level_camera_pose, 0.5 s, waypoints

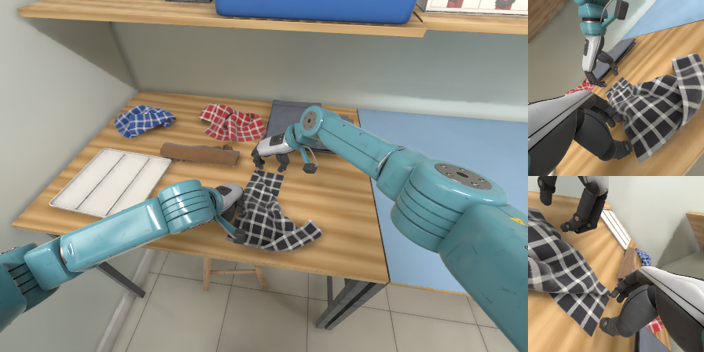R 20 500 475, 1 98 20, -96 -4 27, 41, tips 15 19 124, 21 75 125, 4 75 125. L -74 499 305, 1 100 2, -29 2 -96, 39, tips 15 -20 124, 21 -73 125, 4 -74 125. Base. Head 9 49. Camera 1324, 0 75 66, 100 0 0
R505625369501598520404496527041t500500500i500500500m500500500 L482625326501600502471502404039t500500500i500500500m500500500 B500500500 E500500

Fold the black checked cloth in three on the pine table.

R506632368501598520404496527041 L482632326501600503471503404039
